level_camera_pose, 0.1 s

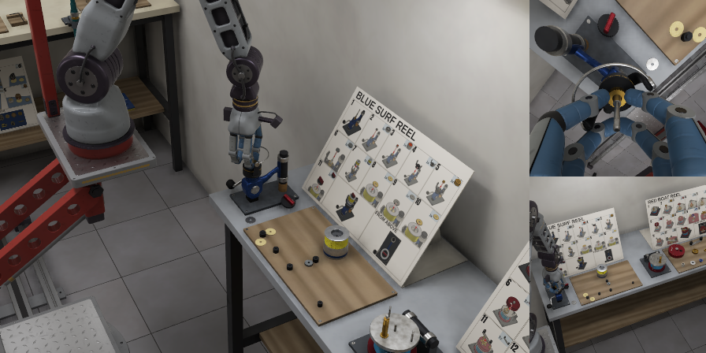R -37 986 1476, 0 100 0, -31 0 -95, 15, tips 19 -16 146, 18 15 145, -18 5 145, -18 -5 145. Base. Camera 1105, 1 58 82, 100 -1 0
R491746619500600500469500405015t500500500i500500500m500500500r500500500 B500500500

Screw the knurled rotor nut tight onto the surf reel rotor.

R491746619500600500460500408000t500525487i500465480m500467477r500533477
